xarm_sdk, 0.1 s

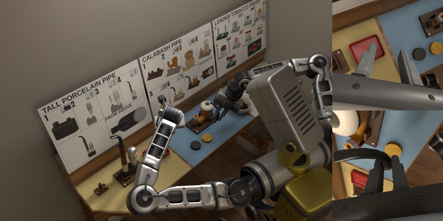R 431 5 114, 11 38 -92, -69 -64 -34, 15. L 426 262 185, 50 -19 -85, -35 -94 0, 37. Base. Camera -312 658 1109, 63 -33 -70, -47 -88 0
right.set_servo_cartesian([431.2, 5.5, 114.2, -159.5, 10.9, -42.9])
right.set_gripper_position(113)
left.set_servo_cartesian([425.6, 262.4, 185.3, 179.9, -32.3, -20.3])
left.set_gripper_position(287)
base.move(0.0, 0.0, 0.0)

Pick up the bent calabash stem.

right.set_servo_cartesian([443.9, 16.0, 117.3, -158.2, -1.6, -34.3])
right.set_gripper_position(0)
left.set_servo_cartesian([425.6, 262.5, 185.2, 179.9, -32.3, -20.3])
